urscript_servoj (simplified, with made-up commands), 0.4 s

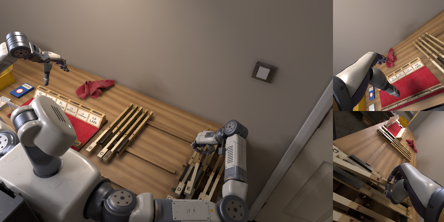R joints 71 60 -63 82 116 -87 -72, 534 -323 96, -1 3 -100, -3 100 3, 2, tips 17 34 107, 19 57 108, 7 44 69, -10 41 61, -22 40 55. L joints 110 78 -65 120 92 -100 42, 420 342 330, 0 0 -100, -100 0 0, 96, tips 15 12 123, 21 -106 124, 4 -106 125, -13 -107 122, -28 -104 102. Torso joints 593. Base. Camera -186 -459 1031, 65 29 -70, 46 -89 6
right: servoj([1.2433, 1.0554, -1.1023, 1.4237, 2.0277, -1.5229, -1.2498])
right: rq_move(251)
right: set_thumb([0.017, 0.034, 0.107])
right: set_index([0.019, 0.057, 0.108])
right: set_middle([0.007, 0.044, 0.069])
right: set_ring([-0.010, 0.041, 0.061])
right: set_little([-0.022, 0.040, 0.055])
left: servoj([1.9282, 1.3586, -1.1260, 2.1010, 1.6025, -1.7419, 0.7328])
left: rq_move(0)
left: set_thumb([0.015, 0.012, 0.123])
left: set_index([0.021, -0.106, 0.124])
left: set_middle([0.004, -0.106, 0.125])
left: set_ring([-0.013, -0.107, 0.122])
left: set_little([-0.028, -0.104, 0.102])
set_torso([0.593])
set_base([0.000, 0.000, 0.0000])

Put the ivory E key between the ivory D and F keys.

right: servoj([1.2308, 1.0630, -1.0993, 1.3914, 2.0244, -1.5369, -1.2901])
right: rq_move(255)
right: set_thumb([0.017, 0.036, 0.106])
right: set_index([0.019, 0.055, 0.107])
right: set_little([-0.021, 0.040, 0.056])
set_base([0.000, 0.000, -0.0001])
